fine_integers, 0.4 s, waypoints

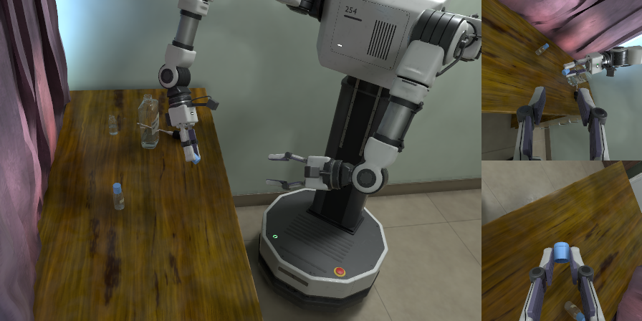R 639 -241 181, 31 55 -77, 86 18 48, 22. L 652 16 272, 17 -94 -30, -57 -34 75, 46. Camera 1374 354 906, -68 -41 -61, -56 82 8
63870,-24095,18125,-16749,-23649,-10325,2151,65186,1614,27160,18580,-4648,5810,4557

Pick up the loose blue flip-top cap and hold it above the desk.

66382,-18082,25648,-14833,-19369,-15028,1684,66809,-8558,27673,16763,-5269,4402,4557
